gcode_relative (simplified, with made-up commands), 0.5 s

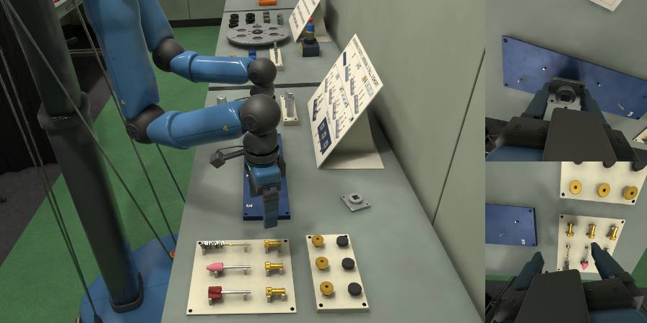R 309 -455 131, 0 0 -100, 0 -100 0, 94. L 411 -125 72, 0 1 -100, -16 -99 -1, 60. Base. Camera 131 -1085 707, 18 80 -57, 97 -25 -5

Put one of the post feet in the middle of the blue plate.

T2 G91 G1 X-10.7 Y-40.4 Z-15.9 A-0.2 B0.2 C-4.7 S50.6
